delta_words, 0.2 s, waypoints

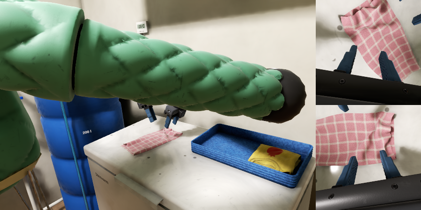R 24 422 982, -31 89 33, 72 0 69, 46. L -66 425 1071, 29 91 -29, -22 -24 -95, 45. Base. Camera 504, -3 31 95, 100 10 0

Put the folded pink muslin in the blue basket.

R left 6 up 6 near 5 cw 1 L left 9 up 7 away 1 tipnear 2 ccw 11 tipleft 5 B500500500
